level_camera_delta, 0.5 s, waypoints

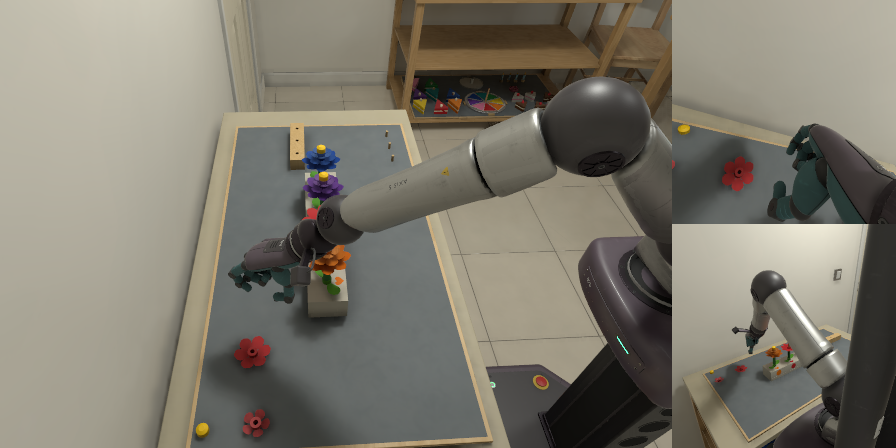R -119 683 479, -12 99 -11, -96 -8 28, 25, tips 16 19 107, 16 75 108, 7 43 74, -10 40 66, -22 39 60. Base. Camera 819, 1 72 70, 100 -2 0

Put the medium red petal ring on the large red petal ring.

R482593450498504503499t500500500i500500500m500500499r500500499l500500500
